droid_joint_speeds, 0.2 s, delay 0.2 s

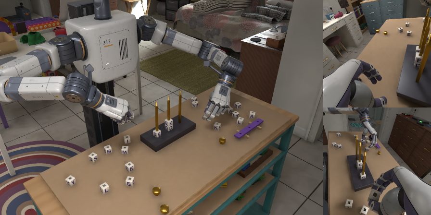R joints 88 72 -83 111 119 -62 -7, 457 -217 987, -30 27 -91, 67 74 0, 19, tips 16 30 124, 23 64 125, 6 63 125, -10 43 56, -22 42 51. L joints 60 43 -56 89 97 -68 -8, 564 135 898, -30 -27 -92, -65 76 -1, 36, tips 15 -21 125, 24 -72 125, 6 -73 126, -10 -41 66, -21 -40 59. Torso joints 633. Base. Camera 1189 -668 1564, -63 56 -53, 67 74 -1

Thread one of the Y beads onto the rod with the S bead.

[0.35, -0.63, -0.25, -0.53, 0.37, -0.33, -0.49, 0.96, 0.000, 0.000, 0.000, 0.000, 0.000, 0.000, 0.000, 0.000, 0.000, 0.000, 0.000, 0.000, 0.000, 0.000, 0.000, -0.14, 0.32, 0.12, 0.17, -0.26, 0.24, 0.54, 0.62, 0.000, 0.000, 0.000, 0.000, 0.000, 0.000, 0.000, 0.000, 0.000, 0.000, 0.000, 0.000, 0.000, 0.000, 0.000, -0.014, 0.000, 0.000, 0.00]
